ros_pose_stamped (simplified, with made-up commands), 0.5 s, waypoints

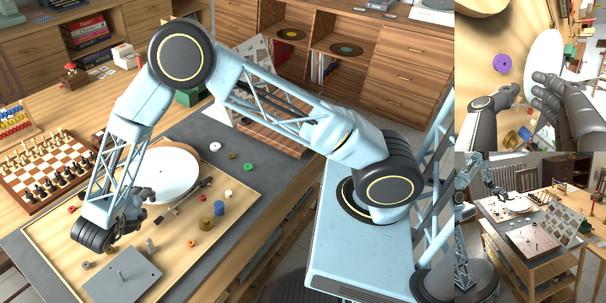R 699 69 904, 14 -78 -60, 10 -60 80, 22, tips 0 -33 178, 30 11 175, 0 12 176, -30 13 176. Base. Camera 223 590 1709, 25 -70 -67, -95 -32 -1
pose: {position: {x: 0.6991, y: 0.0688, z: 0.9041}, orientation: {x: 0.892, y: 0.077, z: 0.040, w: 0.443}}
gripper: {position: 0.0216}
thumb: {thumb_x: 0.0000, thumb_y: -0.0329, thumb_z: 0.1783}
index: {index_x: 0.0303, index_y: 0.0111, index_z: 0.1753}
middle: {middle_x: 0.0000, middle_y: 0.0119, middle_z: 0.1760}
ring: {ring_x: -0.0303, ring_y: 0.0129, ring_z: 0.1758}
base: {forward: 0.0000, left: 0.0000, turn_left: 0.000}

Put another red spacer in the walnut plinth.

pose: {position: {x: 0.6976, y: 0.0730, z: 0.9877}, orientation: {x: 0.892, y: 0.076, z: 0.038, w: 0.443}}
gripper: {position: 0.0207}
thumb: {thumb_x: 0.0000, thumb_y: -0.0236, thumb_z: 0.1759}
index: {index_x: 0.0303, index_y: 0.0200, index_z: 0.1775}
middle: {middle_x: 0.0000, middle_y: 0.0204, middle_z: 0.1778}
ring: {ring_x: -0.0303, ring_y: 0.0201, ring_z: 0.1777}
base: {forward: 0.0002, left: 0.0000, turn_left: 0.000}
